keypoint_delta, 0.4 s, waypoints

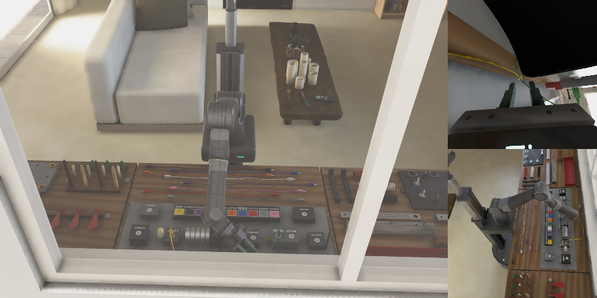R 116 1369 1059, 71 57 -41, 50 0 87, 28. Base. Camera 1422, 0 63 78, 100 0 0

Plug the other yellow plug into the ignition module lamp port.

R545516470500500504496500496 B500500500
